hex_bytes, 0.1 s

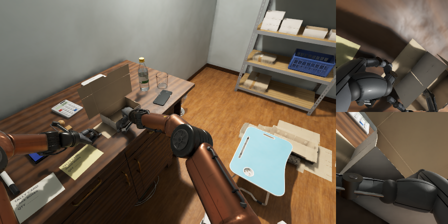R -225 628 650, -26 91 33, -56 -42 71, 51, tips 87 -16 61, 17 48 105, 2 47 105, -11 48 102. L -325 577 539, 58 -3 81, -2 -100 -3, 0, tips 28 -65 79, 24 -93 101, 5 -34 54, -8 -32 50. Camera 637, 0 66 75, 100 0 0

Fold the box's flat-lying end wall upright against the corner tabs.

7FC7FF80080080080067F80080080080080080080C8127EF8008008008028367EF771801808FFF80080080080C7F77FD800800800800800800
